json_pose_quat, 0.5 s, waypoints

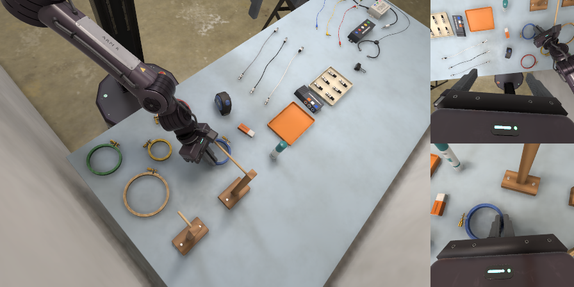R 733 -23 30, 52 34 -79, 55 -83 1, 6. L 591 172 405, 0 0 -100, 0 -100 0, 110. Camera 905 -240 725, -28 33 -90, 53 83 14
{"right": {"position": [0.733, -0.023, 0.030], "rotation": [0.091, -0.905, -0.272, -0.313], "gripper": 0.006}, "left": {"position": [0.591, 0.172, 0.405], "rotation": [0.000, -1.000, 0.000, 0.001], "gripper": 0.110}}

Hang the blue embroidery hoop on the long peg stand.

{"right": {"position": [0.699, -0.029, 0.101], "rotation": [-0.010, -0.799, -0.480, -0.362], "gripper": 0.000}, "left": {"position": [0.590, 0.171, 0.406], "rotation": [0.000, -1.000, 0.000, 0.000]}}
